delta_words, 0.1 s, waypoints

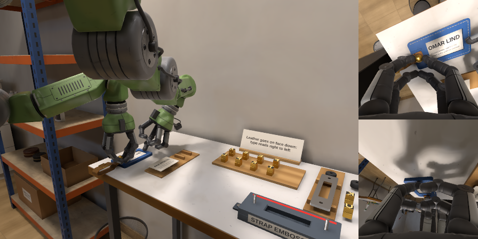R -122 314 770, -54 81 -22, 57 16 -80, 0, tips 0 0 147, 18 11 109, -18 11 108, -18 -11 109. L -185 307 669, 1 100 0, 87 -1 49, 12, tips 19 15 147, 18 -14 147, -18 -6 143, -18 7 143. Base. Camera 336, 0 27 96, 100 1 0

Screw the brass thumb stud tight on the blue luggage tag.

R right 1 down 10 near 3 tipright 1 open 2t507494505i500500500m500500500r500500501 L away 1 tipaway 0 close 12t500494497i500508497m500499500r500501500 B500500500
